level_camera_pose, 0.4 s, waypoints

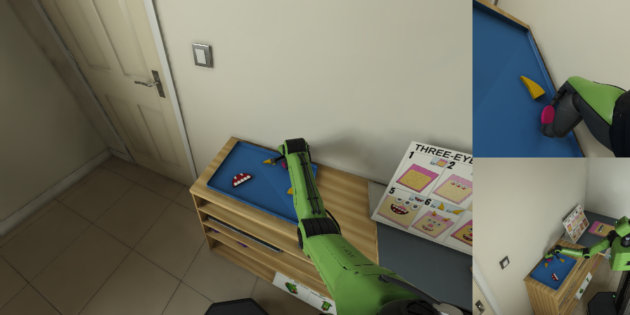R 227 615 564, 27 96 3, -13 0 99, 27, tips 15 17 124, 15 74 125, 6 44 66, -10 42 59. Base. Head -7 46. Camera 638, 0 72 70, 100 0 0
R557654391527596503487500599027t500500500i500500500m500500500r500500500 B500500500 E500500

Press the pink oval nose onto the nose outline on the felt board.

R563641383527596500498501600012t501506499i501494499r500499501
